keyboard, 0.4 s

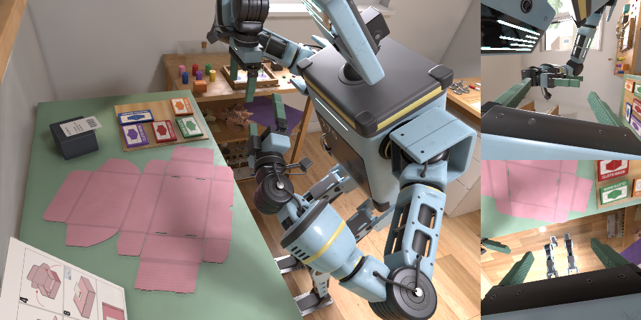R 46 430 809, 0 100 0, -35 0 94, 110. L 100 419 662, -9 -33 94, -32 90 28, 110. Base. Camera 760, 7 65 76, 99 -10 0

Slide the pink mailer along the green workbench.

L> d22 f68 w36 k23 e10 j22
